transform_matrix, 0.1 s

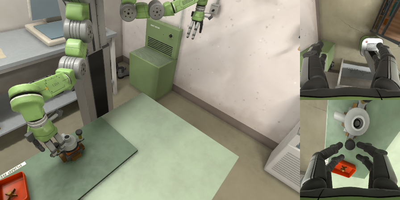R 281 -604 120, 0 1 -100, 99 11 0, 32, tips 19 -24 147, 18 24 147, -18 24 146, -18 -24 147. L 418 473 287, 0 0 -100, 0 -100 0, 126, tips 18 74 147, 18 -74 147, -18 -74 147, -18 74 147. Base. Camera 775 -781 745, -35 67 -65, 85 52 8
right matrix: -0.107 0.994 -0.002 0.281 0.994 0.107 0.005 -0.604 0.006 -0.001 -1.000 0.120; gripper: 0.032; thumb: 0.019 -0.024 0.147; index: 0.018 0.024 0.147; middle: -0.018 0.024 0.146; ring: -0.018 -0.024 0.147
left matrix: 1.000 -0.001 -0.002 0.418 -0.001 -1.000 -0.001 0.473 -0.002 0.001 -1.000 0.287; gripper: 0.126; thumb: 0.018 0.074 0.147; index: 0.018 -0.074 0.147; middle: -0.018 -0.074 0.147; ring: -0.018 0.074 0.147
base: 0.000 0.000 0.000

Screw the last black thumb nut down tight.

right matrix: -0.583 0.813 0.004 0.289 0.813 0.583 0.004 -0.600 0.001 0.005 -1.000 0.120; thumb: 0.019 -0.025 0.147; index: 0.018 0.025 0.147; ring: -0.018 -0.024 0.146
left matrix: 1.000 -0.001 -0.001 0.418 -0.001 -1.000 -0.001 0.473 -0.001 0.001 -1.000 0.287
